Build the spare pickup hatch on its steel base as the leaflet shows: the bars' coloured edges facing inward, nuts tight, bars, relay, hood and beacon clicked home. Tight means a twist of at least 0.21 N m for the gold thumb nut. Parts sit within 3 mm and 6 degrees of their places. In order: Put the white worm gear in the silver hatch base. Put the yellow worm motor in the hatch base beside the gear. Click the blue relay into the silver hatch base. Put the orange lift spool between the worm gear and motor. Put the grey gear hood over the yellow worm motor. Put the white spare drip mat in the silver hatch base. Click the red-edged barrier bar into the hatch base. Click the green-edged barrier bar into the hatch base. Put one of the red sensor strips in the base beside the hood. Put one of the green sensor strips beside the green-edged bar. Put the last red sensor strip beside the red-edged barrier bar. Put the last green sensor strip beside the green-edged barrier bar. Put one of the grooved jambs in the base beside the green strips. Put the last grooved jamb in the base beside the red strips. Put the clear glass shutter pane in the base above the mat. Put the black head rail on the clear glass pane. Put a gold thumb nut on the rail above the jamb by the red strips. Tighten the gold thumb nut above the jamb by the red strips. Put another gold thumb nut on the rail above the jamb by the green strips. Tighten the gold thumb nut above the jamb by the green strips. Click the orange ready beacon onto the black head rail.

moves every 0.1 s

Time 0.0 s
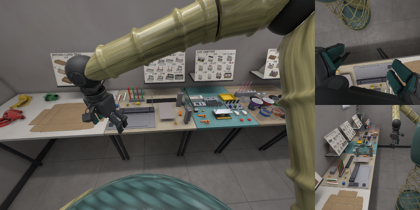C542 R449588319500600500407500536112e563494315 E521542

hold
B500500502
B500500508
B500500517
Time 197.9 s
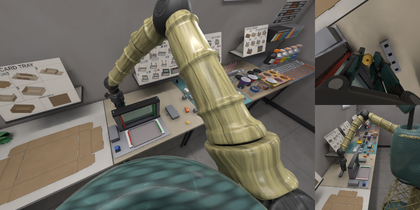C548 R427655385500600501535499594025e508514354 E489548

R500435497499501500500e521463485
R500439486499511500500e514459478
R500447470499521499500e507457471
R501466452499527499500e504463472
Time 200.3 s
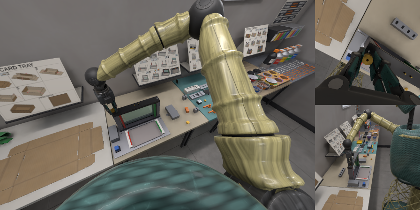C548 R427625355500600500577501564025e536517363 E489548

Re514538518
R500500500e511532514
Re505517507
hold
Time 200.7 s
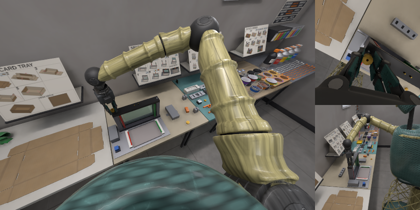C548 R427625355500600499577501564025e540530368 E489548

hold
hold
hold
hold
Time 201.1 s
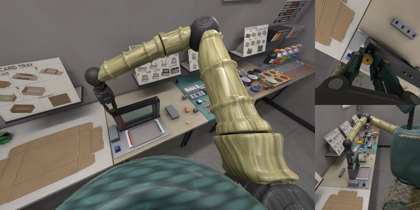C548 R427625355500600500577501564025e540530368 E489548

R498500502
R497501503
R497502503
R497502504
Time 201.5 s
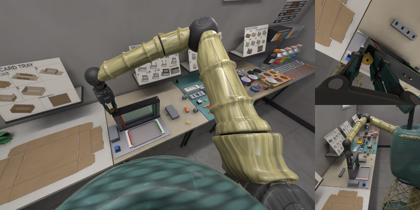C548 R426625356500600499577501564025e540530368 E489548

R497502504
R498502503
R499503501
R499505500
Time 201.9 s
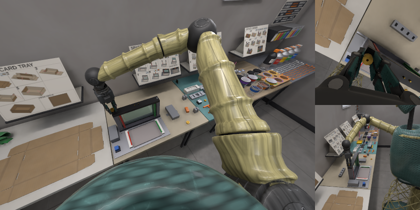C548 R426627357500600500577501564025e539531369 E489548

R500505500
R500505500
R500505499
R500506499
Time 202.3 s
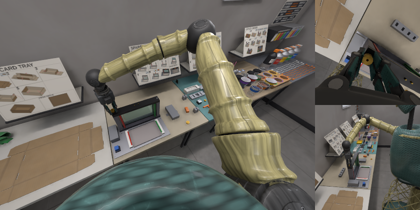C548 R426628358500600500577501564025e538532369 E489548

R500508500
R499505500
R499500500
hold
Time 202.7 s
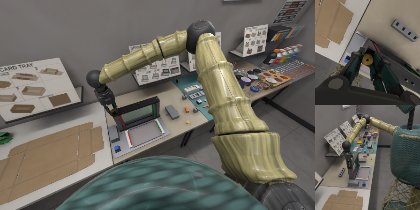C548 R426629357500600499577501564025e538533369 E489548

hold
hold
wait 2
R499500500500521500500
R499500500500542500500
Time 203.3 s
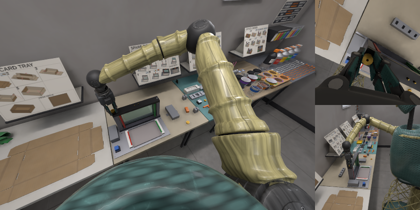C548 R426629357500600499584501554025e538531369 E489548

R499500500500549500500
R499500500500549500500
R499500500500549500500
R499500500500549500500e493484492
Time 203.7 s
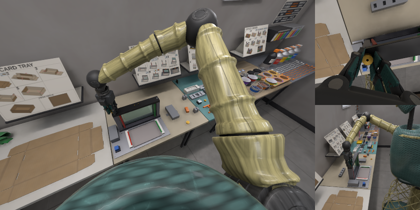C548 R426629357499600500598501481025e535523365 E489548

R499501500500549500500
R500501500499549500500
R500501500499550500500
R500501500500546499500
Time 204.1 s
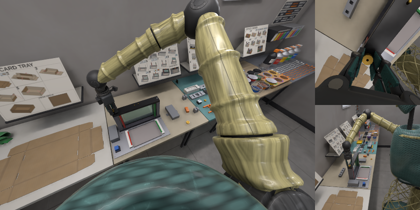C548 R426629357499600500559501419025e532515361 E489548

R500501500500528499500
hold
R500501500500501500500
hold
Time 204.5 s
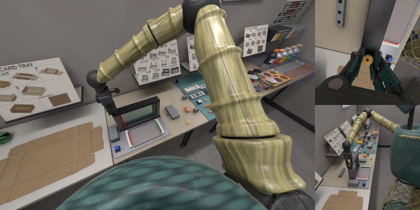C548 R426629357499600500537500407025e530512359 E489548

R500501500500496500514
R500501500500478500500
R500500500500458500500
R500499501500449500500
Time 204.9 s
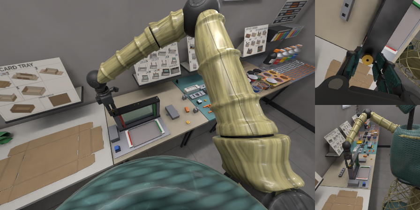C548 R426630357499600500557500418039e532516361 E489548

R500500501500447500500
R499500499500447500500
R499500499501448500500
R500500500501448500500
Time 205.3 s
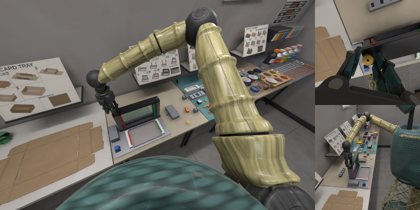C548 R426629357500600500600500494039e536525366 E489548

R500500500500448500500e508521509
R500500500500448500500
R500500500500449500500
R499500499500450501500
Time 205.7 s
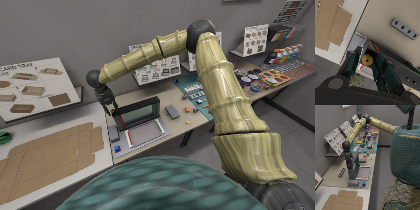C548 R426629357500600500580500560039e538533369 E489548

R500500499500450501500
R500500500501450500500
R500500500501450500500
R499500500501450500500
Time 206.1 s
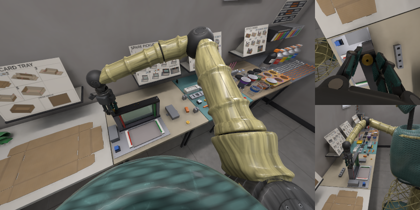C548 R426629357499600500506500600039e540539371 E489548

R500500500500451500500
R500500499500450500500e503514504
R500500500501450500500
R500500500501450500500
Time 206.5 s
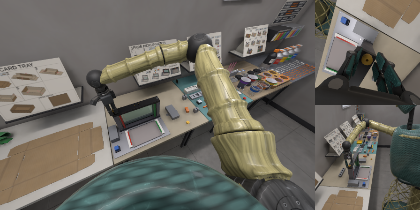C548 R426629357499600500443500582039e541544373 E489548

R499500499500450500500
R499500499500450500500e502513503
R500500500501450500500
R500500500501450500500
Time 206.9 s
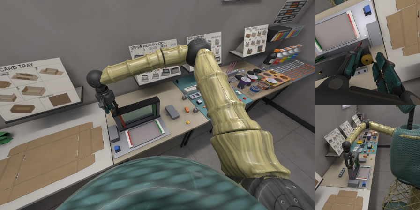C548 R426630357499600500400499510039e542549374 E489548

R500500500500450500500
R500500500500450500500
R500500500501450500500e502511502
R500500499501451500500
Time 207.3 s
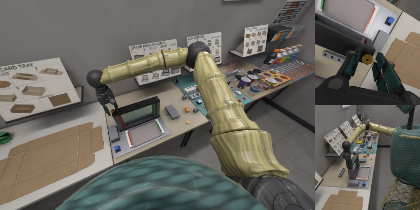C548 R426630357499600500422499438039e543553375 E489548

R500500500500467500500
hold
R500500499500498500500
hold
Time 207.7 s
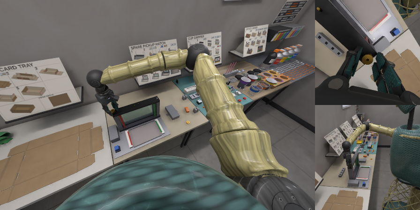C548 R426630358499600499443499418039e543554375 E489548

R500500500500502500477
R500500500500518500500
R500500499500538500500
R500500499500547500500
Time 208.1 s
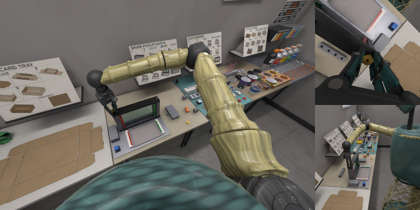C548 R426630357499600500428499430023e543552374 E489548

R500500499500550499500e498494499
R500500499499550499500
R500500499499550500500
R500500499499550500490
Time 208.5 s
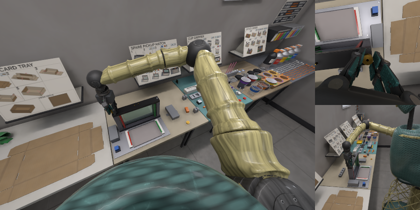C548 R426630357499600500400499508023e542549374 E489548

R500500499499550500500
R500500499500550500500
R500500499500550500500
R499500499499551500500e498493498
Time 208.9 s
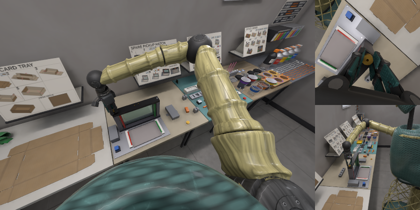C548 R426630357499600500434499575023e541544373 E489548

R499500499499551500500
R500500499499550500500
R500500499499550500500
R500500500499550500500
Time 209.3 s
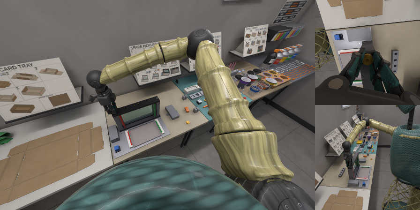C548 R426630357499600500506500600023e540539371 E489548

R500500500499550500500
R500500500499550500500e497491497
R500500500499551500500
R500500500499550500500
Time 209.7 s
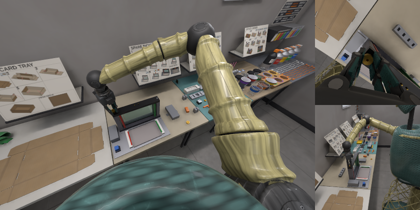C548 R426630357499600500574500567023e539533369 E489548

R500500500499550500500
R500500500499551500500
R500501500499551500500
R500501500499552500500
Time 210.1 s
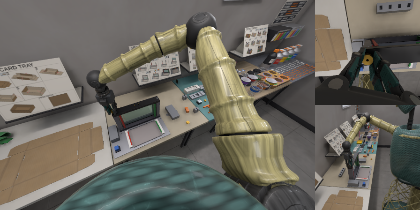C548 R426630357499600500600501497023e536526367 E489548

R500501500500552500500e494483492
R500501500500552500500
R500501500499553500500
R500501500500552499500
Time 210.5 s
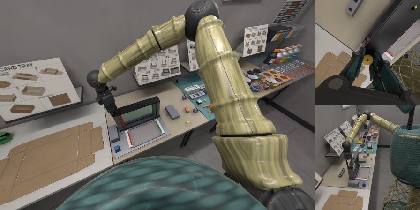C548 R426630357499600500567501425023e533518362 E489548

R500501500500534499500
R500501500500513499500
hold
hold
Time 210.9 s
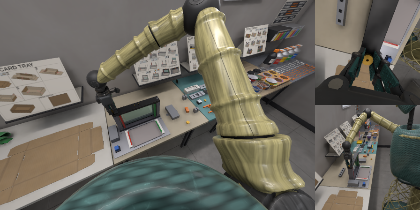C548 R426629357499600500540500409023e531513360 E489548

R500500500500500500500
hold
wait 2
R500500500500478500516
R500501500500456500500
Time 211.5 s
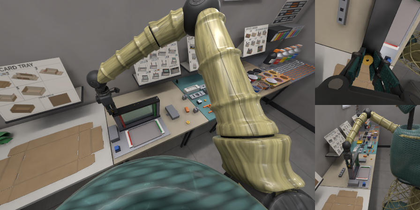C548 R426629357499600500552501415023e532515361 E489548

R500501500500449500500
R500500499500449500500
R500500499500448500500
R500500499501447500500
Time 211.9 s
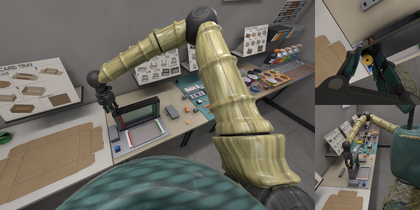C548 R426630357499600499597500476039e536524366 E489548

R500500500501447501500
R500500500500448500500
R499499500500449500500
R499500500500449500500
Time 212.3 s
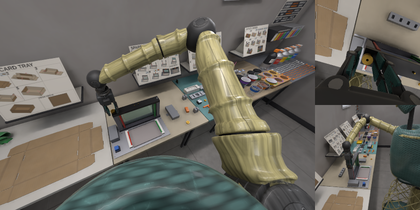C548 R426630357499600500589501545039e538531369 E489548

R500500500501449500500e505517506
R500501499501450501500
R500500500500450501500
R500500500500450500500
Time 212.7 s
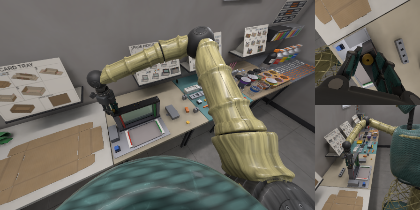C548 R426630357499600500523501597039e540538371 E489548

R499500500501450500500
R499500499501450500500
R500499499500450500500
R500500500500450500500e504515504
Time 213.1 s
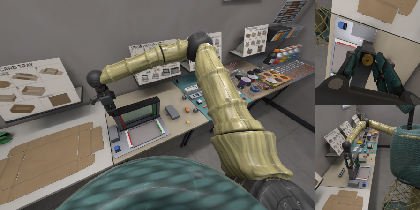C548 R426629357499600500448500586039e541543373 E489548

R500501500501451500500
R500500500501450500500
R499500499500450500500
R500500499500450500500
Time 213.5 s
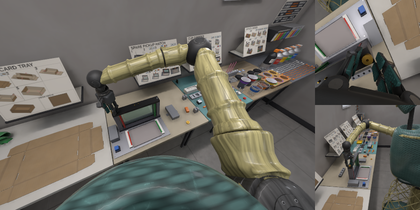C548 R426630357499600500406499535039e542548374 E489548

R500500500501450500500
R500500500501450500500e502510502
R500500500500451500500
R500500500500450500500
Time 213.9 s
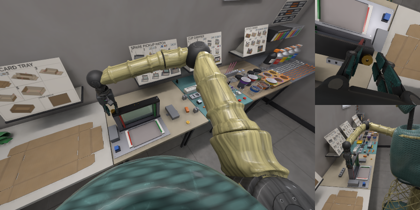C548 R426630357500600499412499452039e543552375 E489548

R499499500501451500500
R500500499501465500500
R500500499500486500500
R500500500
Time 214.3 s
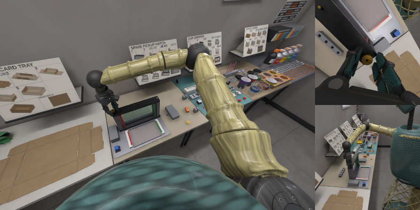C548 R426630357500600500447500415039e543554375 E489548

R500500500500500500500
R500500500500501500477
R500500500500516500500
R500500500500536500500e501499500
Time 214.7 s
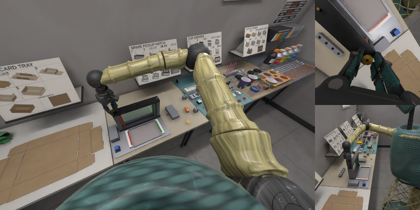C548 R426630357499600500439499421025e543553375 E489548

R500500500500547500500
R500500500499550500500
R500500500499551500500
R500500500500551500500
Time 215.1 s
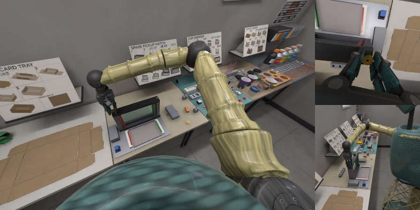C548 R426630357499600500401499484024e543551374 E489548

R500500500500551500500
R500500500499550500500e500494499
R500500500499550500500
R500500500499551500500
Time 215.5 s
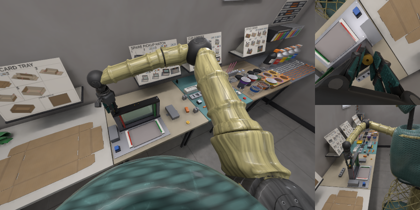C548 R426630357499600500413499549024e542547374 E489548

R500500500500551499500
R500500500500550499500
R500500500499550500500
R500500500499551500500e498490497
